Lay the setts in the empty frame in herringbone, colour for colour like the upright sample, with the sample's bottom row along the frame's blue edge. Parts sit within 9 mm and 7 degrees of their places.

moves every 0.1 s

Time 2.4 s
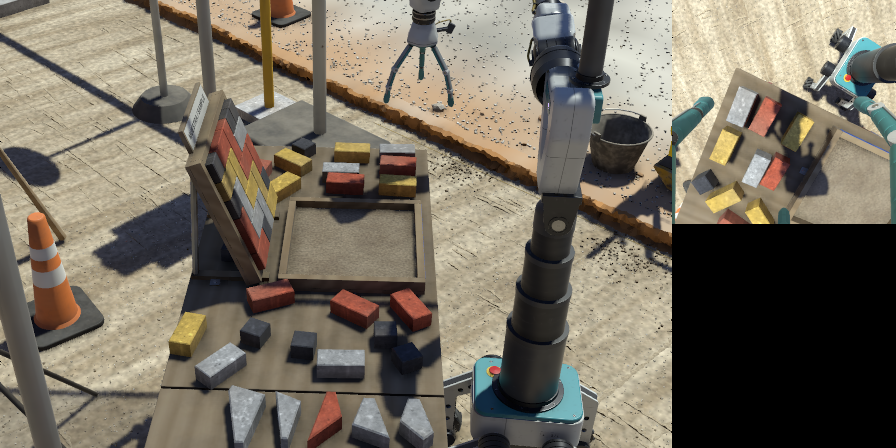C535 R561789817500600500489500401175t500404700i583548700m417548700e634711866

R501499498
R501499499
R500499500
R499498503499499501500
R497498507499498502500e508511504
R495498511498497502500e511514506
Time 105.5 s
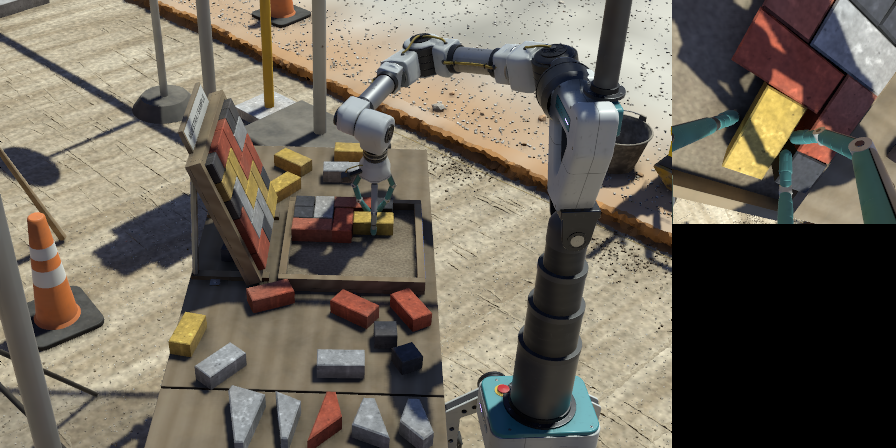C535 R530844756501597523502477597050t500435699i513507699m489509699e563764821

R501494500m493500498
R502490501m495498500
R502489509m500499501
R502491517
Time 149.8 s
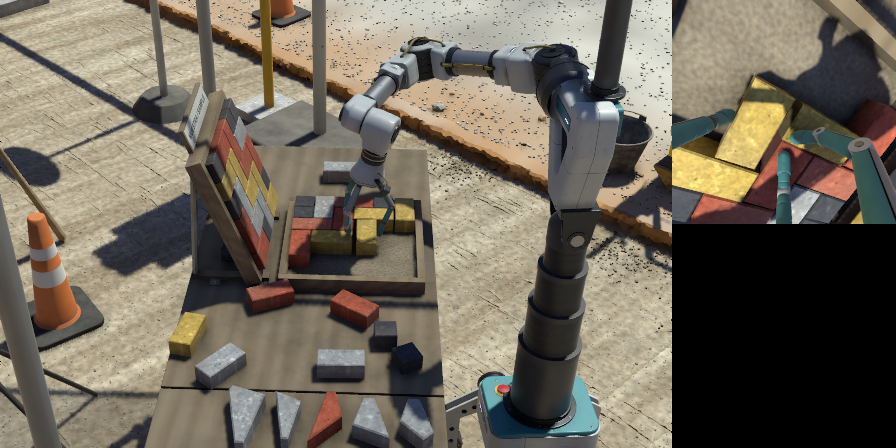C535 R516841735477597501403477503053t500432699i513507699m487508700e561766818

R496475514499507499500t500510502
R497475535497517498500t500511501
R497484555494527496500t500505499
R497494572493535495500t500496499
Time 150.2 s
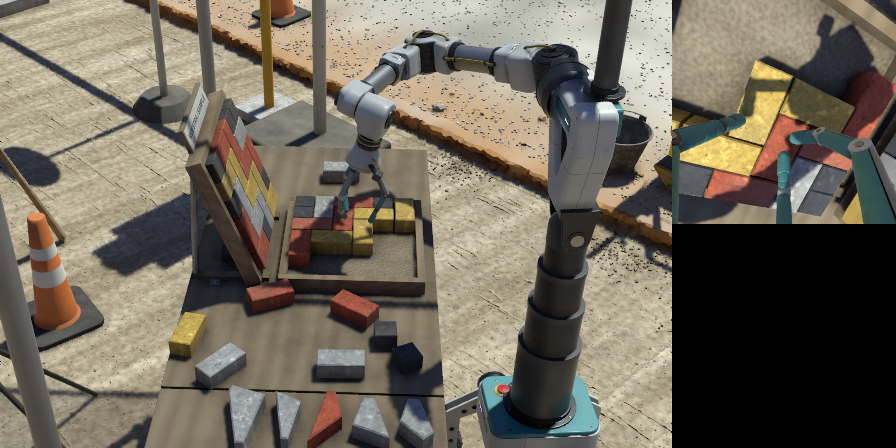C535 R514834744479598501404480518045t500443701i513507699m487508700e565762824

R496500580492539495500t500493499
R496502581493540495500t500494500
R496502581494540495500e543490535
R496502581495540494500t500499500
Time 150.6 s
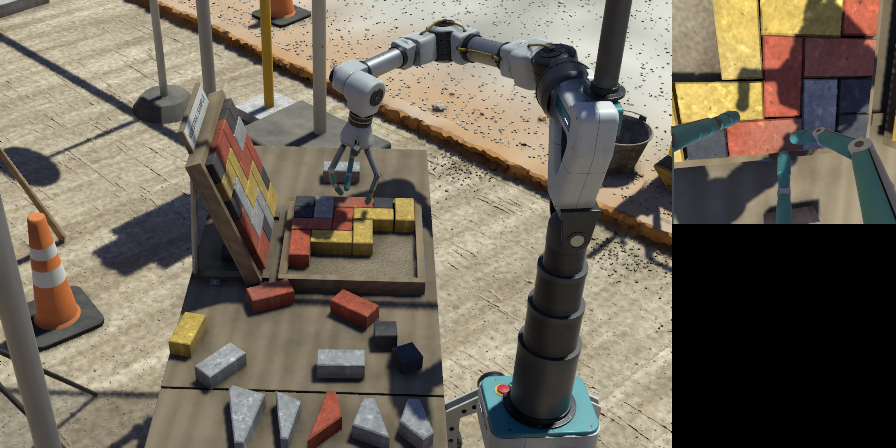C535 R513835770486599500420488559050t500435700i513507699m487508700e580761838

R495502581496540494500
R495502581496541494500
R496502581497541495500
R496501580498540495500
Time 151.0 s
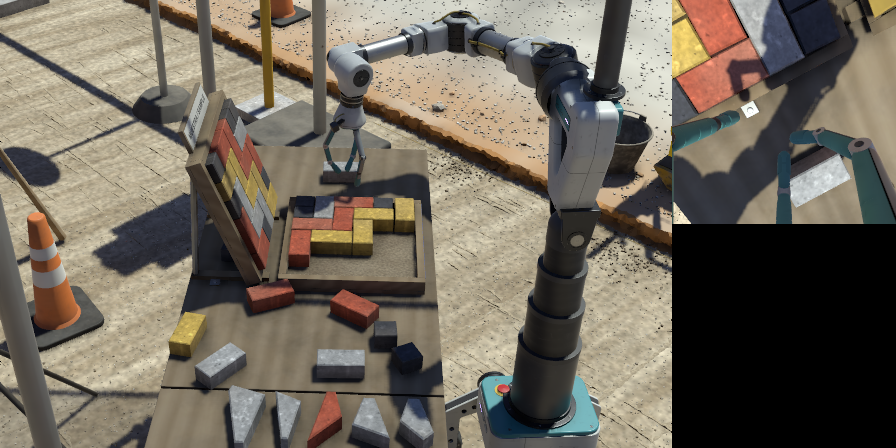C535 R511836797493600500454497589050t500435700i513507699m487508700e591758845

R496500577498539495500
R496500568499534495500
R497499555500528496500
R499499535501518498500
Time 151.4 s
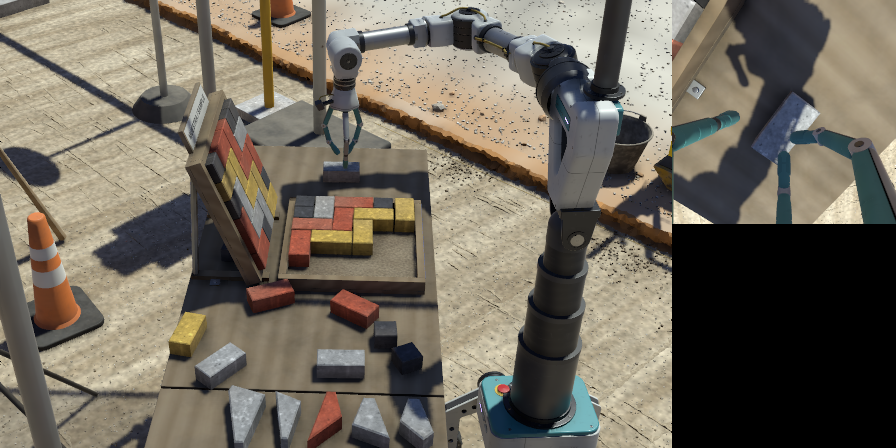C535 R510836820499600499493501600050t500435700i513507699m487508700e596757848

R501498517
hold
R501498500
R501499499500500500500
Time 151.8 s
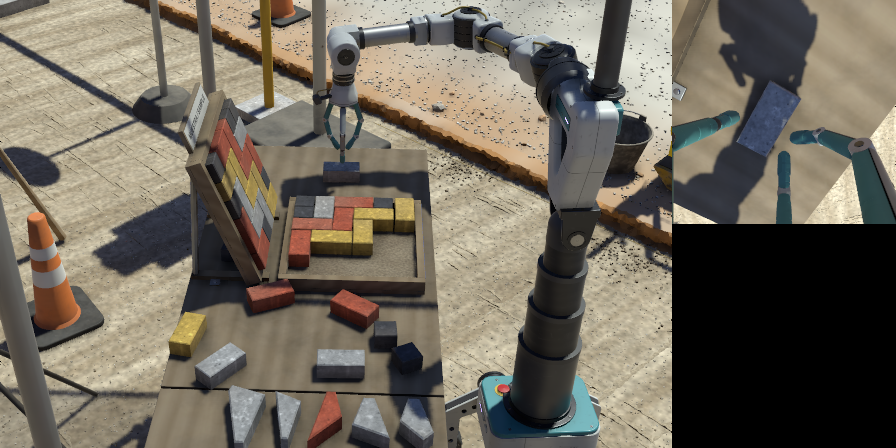C535 R510836825500600500501500600050t500435700i513507699m487508700e596757848

hold
hold
R500510499
R499521499
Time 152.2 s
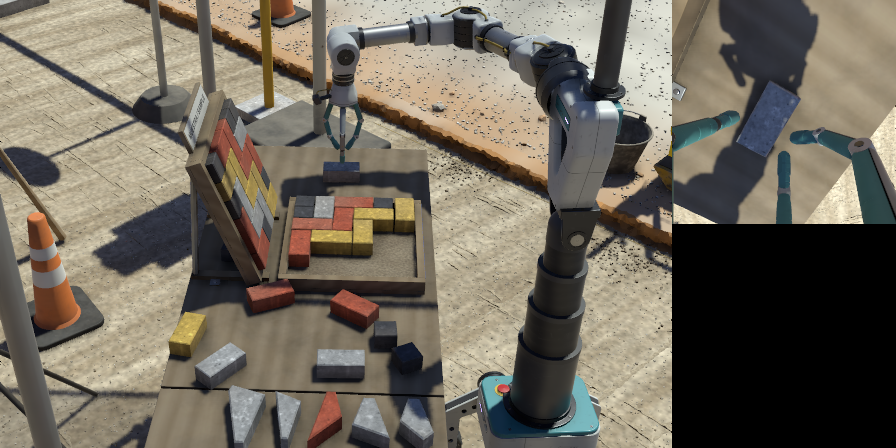C535 R510837825500600500501500600050t500435700i513507699m487508700e596757848

R499531499
R499532499
R500527499
R501521499
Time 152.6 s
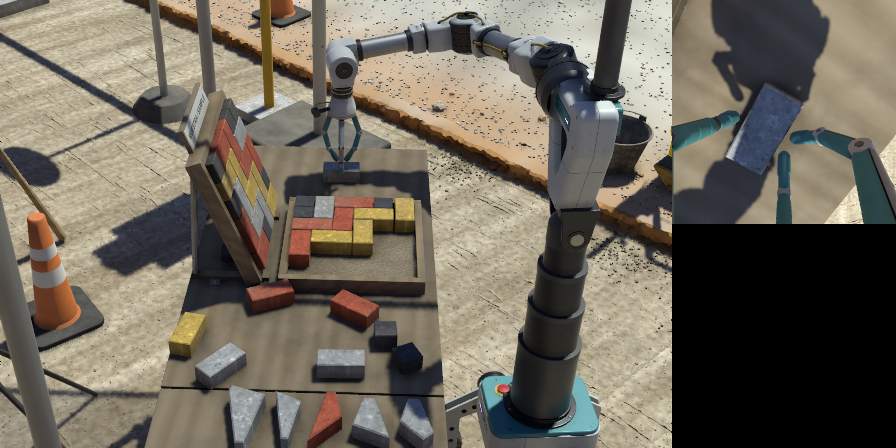C535 R509847825500600500501500600050t500435700i513507699m487508700e595760847

R501512499
hold
hold
hold
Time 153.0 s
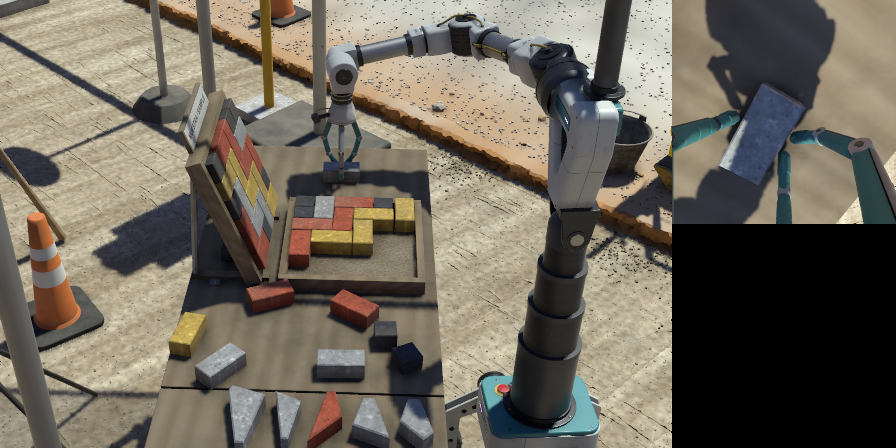C535 R509851825500600500501500600050t500435700i513507699m487508700e595761846

Rt500513500i487493497m513493497
Rt500521500m513493496
Rt500520500m510494497
Rt500521499i494496498
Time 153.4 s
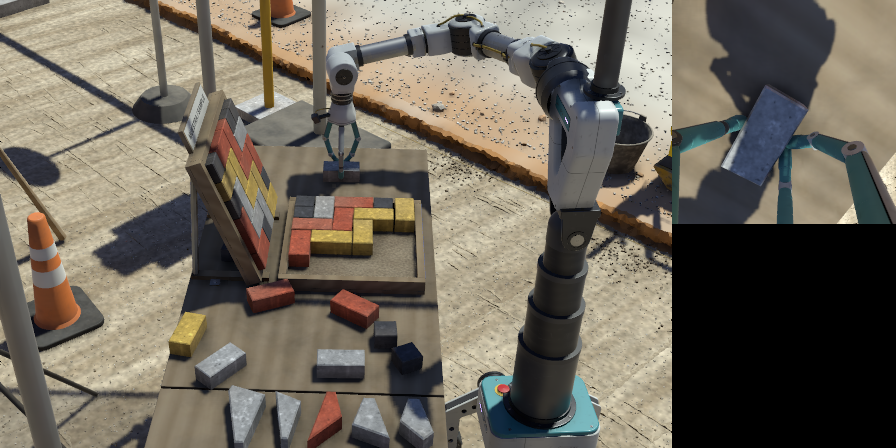C535 R509851825500600500501500600032t500446700i505505698m495505698e594761846

Rt500521498i490492495m508493496
Ri487487492m512488493
Ri487484492m513484492
R502499499i489482492m512482492
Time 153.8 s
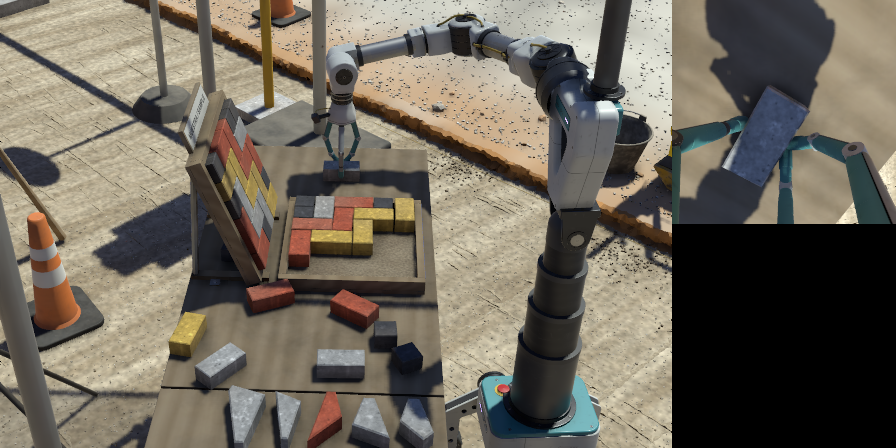C535 R509851825500600500501500600031t500448700i504505698m495505698e595761847

Ri490480492m511481492
Ri490479492m511480492
hold
hold
